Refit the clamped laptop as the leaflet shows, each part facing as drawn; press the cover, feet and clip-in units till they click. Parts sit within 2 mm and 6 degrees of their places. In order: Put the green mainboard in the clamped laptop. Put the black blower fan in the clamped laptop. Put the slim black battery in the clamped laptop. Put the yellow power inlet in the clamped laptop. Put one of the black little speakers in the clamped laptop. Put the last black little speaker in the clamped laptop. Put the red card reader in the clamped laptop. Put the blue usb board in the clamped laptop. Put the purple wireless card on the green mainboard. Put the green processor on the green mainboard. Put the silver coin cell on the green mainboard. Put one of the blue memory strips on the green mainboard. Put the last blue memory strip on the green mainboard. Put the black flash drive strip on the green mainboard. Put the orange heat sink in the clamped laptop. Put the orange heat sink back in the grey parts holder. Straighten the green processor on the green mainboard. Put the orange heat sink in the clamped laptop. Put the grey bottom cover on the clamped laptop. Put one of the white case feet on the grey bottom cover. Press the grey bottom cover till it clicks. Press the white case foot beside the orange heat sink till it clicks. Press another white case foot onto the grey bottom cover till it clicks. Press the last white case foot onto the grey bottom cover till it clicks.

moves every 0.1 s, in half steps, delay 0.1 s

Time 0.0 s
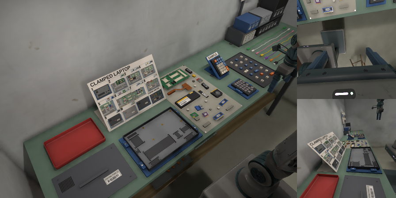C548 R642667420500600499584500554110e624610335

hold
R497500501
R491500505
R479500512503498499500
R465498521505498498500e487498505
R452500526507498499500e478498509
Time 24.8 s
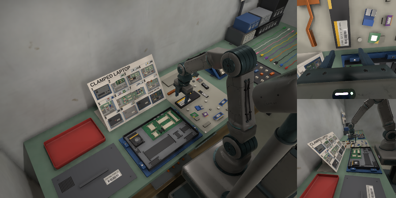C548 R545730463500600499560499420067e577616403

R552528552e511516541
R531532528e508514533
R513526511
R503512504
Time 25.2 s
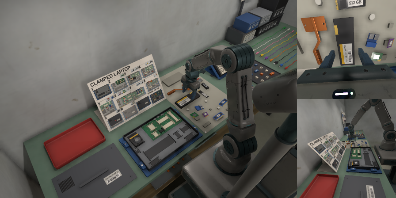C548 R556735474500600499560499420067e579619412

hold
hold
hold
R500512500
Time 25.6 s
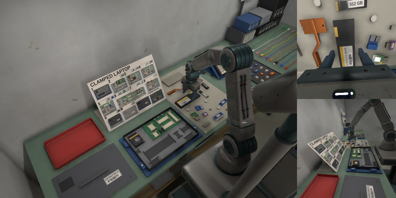C548 R557736475500600499560499420067e579620413

R500524500
R500532500
R499532502503502499500
R500528500
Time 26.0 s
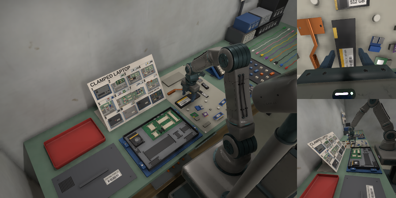C548 R557741475500600499560499420067e578621416

R500522500500500500500
hold
R500504500
hold
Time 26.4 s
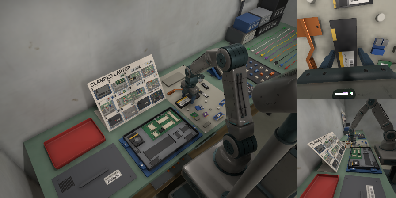C548 R557745475501600500559500419067e576623418

R500500500500500500460
R500500500500500500460
R500500500500500500460
R500500500500500500490
R500492500500500500490
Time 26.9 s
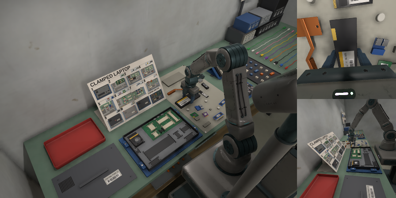C548 R557745475501600500559499419057e576623418

R500478500500500500490
R497458496
R494440490
R483438472
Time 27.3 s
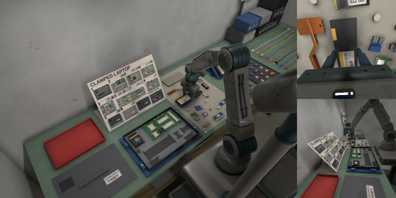C548 R556739474501600500559499419057e577621415

R469450445
R456470421
R450486411
R449494408500500500500
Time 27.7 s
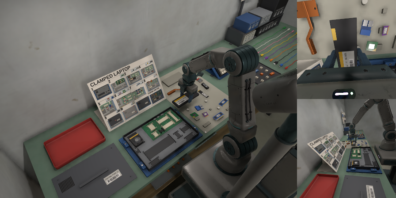C548 R549731462501600500559500419057e579616403

R449498408
R447498408
R447498408
R447498408
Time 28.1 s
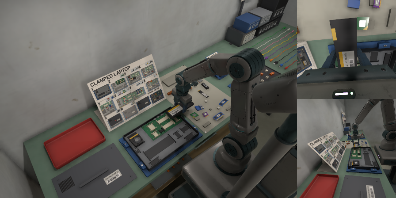C548 R538730442501600501559500419057e578613393

R447500408
R447500408
R447498408
R448498406
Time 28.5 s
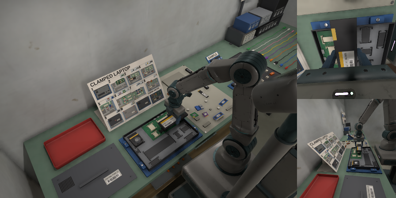C548 R527731423501600501559500419057e578611386

R447498408
R449498408
R449500408
R451506414
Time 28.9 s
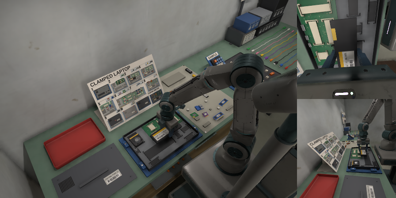C548 R516730403501600501559500419057e576611382

R458518426
R472528448
R485532475
R495526493
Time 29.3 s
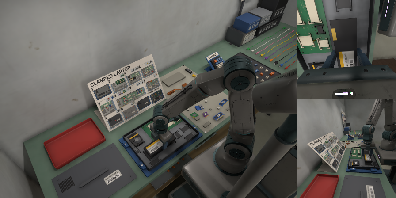C548 R508735389501600501559500419057e569613381

R500512500
hold
hold
hold
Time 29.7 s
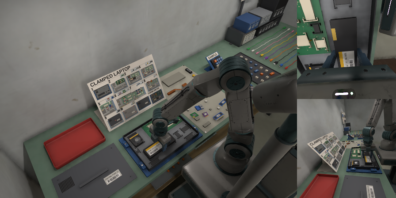C548 R508737389501600501559500419057e566614382

R500504500
R502510501
R502512501
R502510501
R500510500
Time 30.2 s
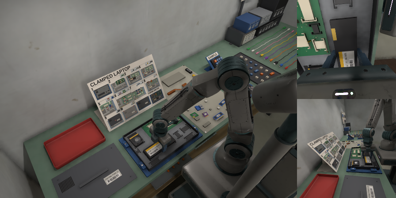C548 R508739389501600501559500419057e565614383

R500514500
R500520500
R500522500
R500524500500500500500
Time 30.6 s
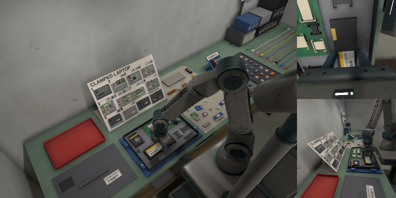C548 R508740389501600500559500420057e564614383

hold
hold
R500508500
R500496500
R500494500
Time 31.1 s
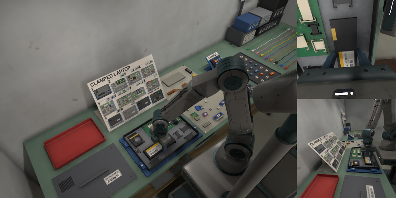C548 R508740389501600500559500420057e564615383

hold
hold
R500494500500500500510
R500494500500500500505
hold
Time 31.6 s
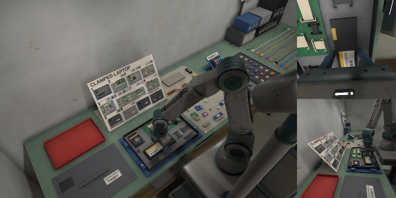C548 R508739389500600500559500420067e564614383

hold
R502492501
R503474504
R509460518
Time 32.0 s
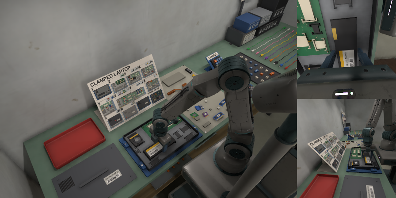C548 R508738389501600500559500420062e565614382

R521456544
R532464571
R541480589500498500500
R545494595500498500469
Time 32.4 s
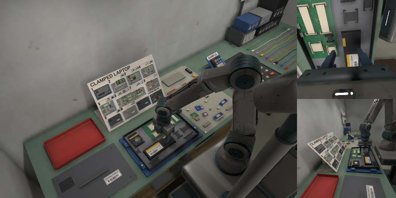C548 R513730400500600500559500420062e573612381

R548500599
R548500599
R548500599
R546500598
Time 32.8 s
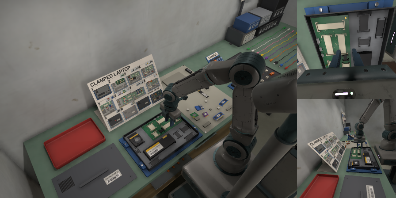C548 R523729421500600500560500420031e577611384

R546500598501498498500
R548500599
R548500597
R548500597e504510546
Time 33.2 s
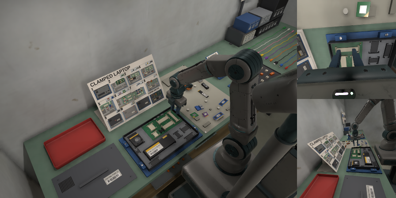C548 R533729441501600499561499421031e576613392

R547500596502498501500
R548502599
R546500598
R546500598
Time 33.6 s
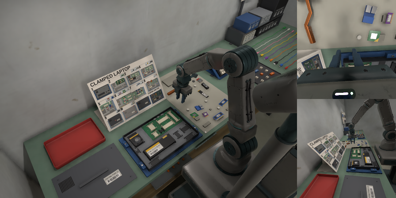C548 R543729462500600500561500421031e577615402

R547500596
R547502596
R547502596500498500500
R547500596
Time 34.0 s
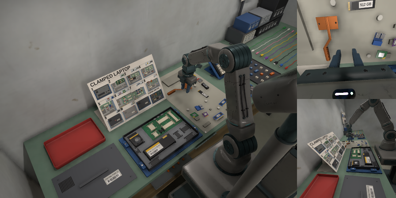C548 R553729483500600500562499421031e577620414

R548500597
R547500596
R547500596
R547500596
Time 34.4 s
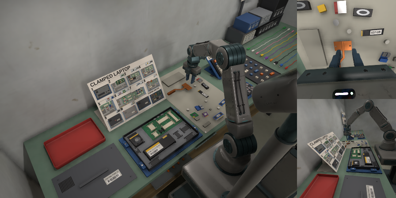C548 R563729503500600499562499422031e579628427

R547502596502498501500
R546508593
R544518588
R533526569
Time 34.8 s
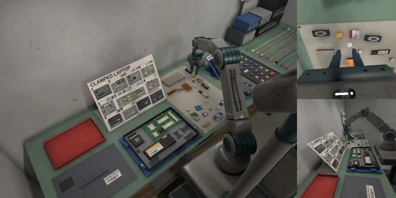C548 R572730524500600499563499422031e582640441

R520532541
R509524518
R502512505
hold
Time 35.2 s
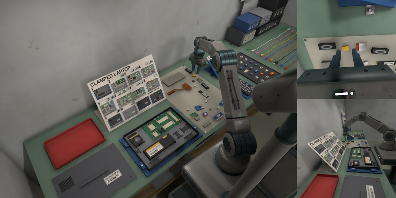C548 R576736532500600500563500422031e584650449

hold
hold
hold
R500504500500494500500
R499508502500490500500
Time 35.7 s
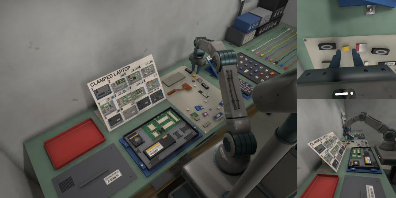C548 R576736532500600500563500423031e584650449

R497514501501484498500
R497516501501480498500e508508506
R497522501500482500500
R502528501500488500500
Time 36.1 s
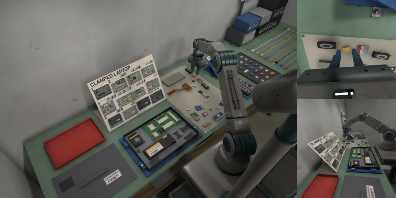C548 R576739532501600500572499431031e585651450

R500528500
R498522499
R500512500
R500504500
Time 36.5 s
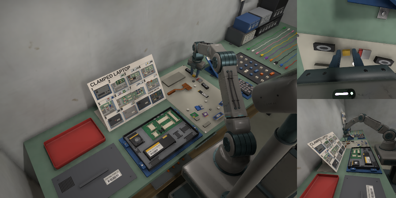C548 R576744532501600500575499434031e585653451

hold
R500500500500500500469
hold
hold
hold
